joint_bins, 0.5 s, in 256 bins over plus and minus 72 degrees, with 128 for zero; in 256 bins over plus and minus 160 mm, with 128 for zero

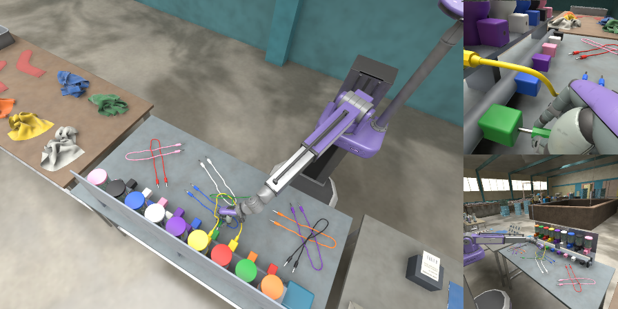R joints 16 75 237 -44 -42 111, 838 -304 57, 56 -1 -83, -1 -100 0, 0, tips 9 38 121, 16 60 122, 7 32 69, -7 29 63, -17 31 56. Torso joints 704. Base. Camera 1204 -93 1309, -50 -25 -83, -52 85 6

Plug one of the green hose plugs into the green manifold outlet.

127 128 135 125 124 134 0 128 128 128 128 128 128 128 128 128 128 128 128 128 128 128 128 128 128 128
